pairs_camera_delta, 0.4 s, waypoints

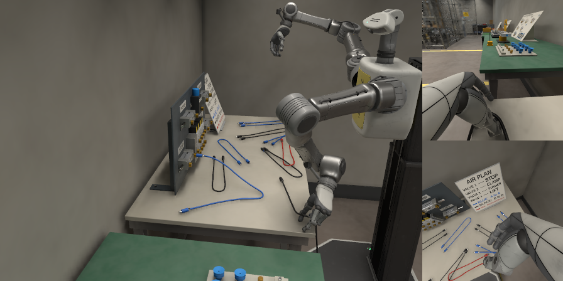R 360 -479 1986, 0 89 -45, -51 39 77, 24, tips 15 30 134, 25 71 135, 6 70 135, -11 71 131. L 318 284 1289, -56 78 28, -5 -37 93, 22, tips 15 -29 132, 17 -86 134, 7 -48 74, -11 -44 67. Base. Camera 759, 0 -93 -37

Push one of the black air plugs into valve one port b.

R: position x=-2 y=+0 z=-1 rotation rx=+0.0 ry=+0.0 rz=-0.1 grip=+1 thumb thumb_x=+0 thumb_y=-1 thumb_z=-1 index index_x=+0 index_y=+0 index_z=+0 middle middle_x=+0 middle_y=+1 middle_z=+0 ring ring_x=+0 ring_y=+0 ring_z=+0 | L: position x=-2 y=-7 z=+19 rotation rx=+0.1 ry=+0.2 rz=-0.2 grip=+40 thumb thumb_x=-6 thumb_y=+34 thumb_z=-2 index index_x=-1 index_y=-11 index_z=+1 middle middle_x=+0 middle_y=+0 middle_z=+6 ring ring_x=+0 ring_y=+1 ring_z=+4 | base forward=+0 left=+0 turn_left=+0.0
